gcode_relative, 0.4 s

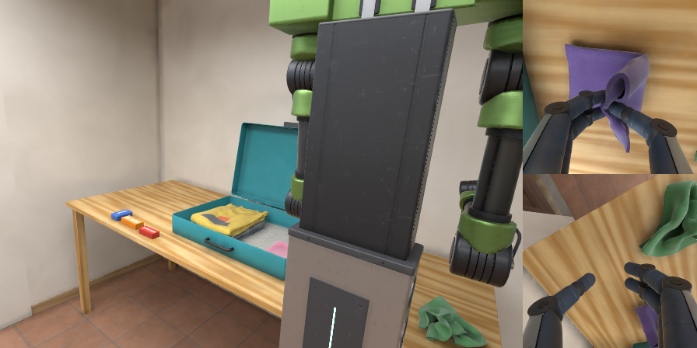R 471 -229 202, 9 0 -100, -94 34 -8, 38, tips 0 -28 146, 12 27 146, -12 27 146. L 437 106 98, 1 7 -100, -5 -100 -7, 0, tips 0 6 141, 12 -10 144, -12 -9 144. Base. Camera -706 -159 636, 80 55 -23, 57 -82 6

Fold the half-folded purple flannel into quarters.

T1 G91 G1 X0.0 Y0.0 Z0.0 A0.0 B0.0 C0.0 S37.7
T2 G91 G1 X1.4 Y31.9 Z-26.5
